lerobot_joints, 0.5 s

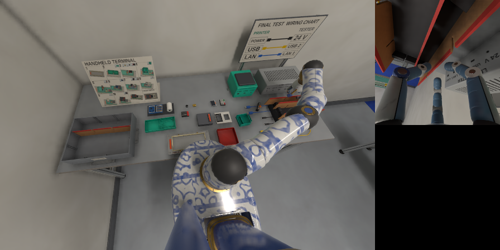R joints 73 85 81 41 -100 70 -27, 468 -624 131, 9 -43 -90, 99 -1 10, 32, tips 0 -23 147, 21 12 146, -21 12 146. Torso joints 582. Base. Head -7 63. Camera 3 143 787, 45 -6 -89, -13 -99 0
{"j1.pos": 73.0, "j2.pos": 85.5, "j3.pos": 81.3, "j4.pos": 41.1, "j5.pos": -100.4, "j6.pos": 70.0, "j7.pos": -26.6, "grip.pos": 23, "thumb_x.pos": 0.0, "thumb_y.pos": -23.0, "thumb_z.pos": 146.6, "index_x.pos": 21.4, "index_y.pos": 12.4, "index_z.pos": 146.4, "middle_x.pos": -21.4, "middle_y.pos": 12.4, "middle_z.pos": 146.2, "t1.pos": 582.4, "forward.pos": 0.0, "left.pos": 0.0, "turn_left.pos": 0.0, "pan.pos": -7.3, "tilt.pos": 63.0}

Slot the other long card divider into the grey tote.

{"j1.pos": 73.1, "j2.pos": 86.6, "j3.pos": 80.2, "j4.pos": 41.5, "j5.pos": -100.6, "j6.pos": 68.5, "j7.pos": -25.8, "grip.pos": 12, "thumb_x.pos": 0.0, "thumb_y.pos": -13.3, "thumb_z.pos": 146.6, "index_x.pos": 14.0, "index_y.pos": 8.6, "index_z.pos": 146.4, "middle_x.pos": -14.9, "middle_y.pos": 8.9, "middle_z.pos": 146.2, "t1.pos": 582.4, "forward.pos": 0.0, "left.pos": 0.1, "turn_left.pos": 0.0, "pan.pos": -7.2, "tilt.pos": 62.9}
